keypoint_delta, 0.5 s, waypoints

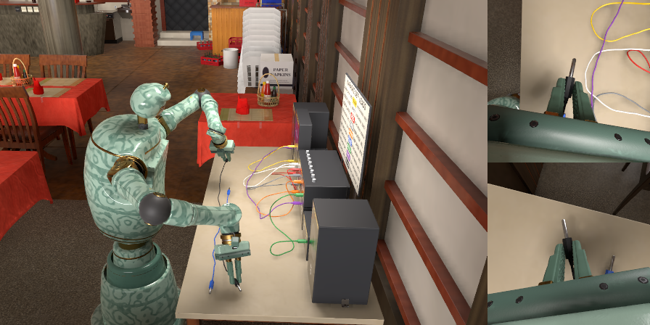R -27 954 1098, 11 86 -50, -91 -11 -40, 14. L -81 869 1865, 20 86 47, 97 -9 -23, 14. Base. Camera 1013, 0 43 90, 100 0 0

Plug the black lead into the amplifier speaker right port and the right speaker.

R546496522511497503545495501 L563459406554493434590497445 B500500500
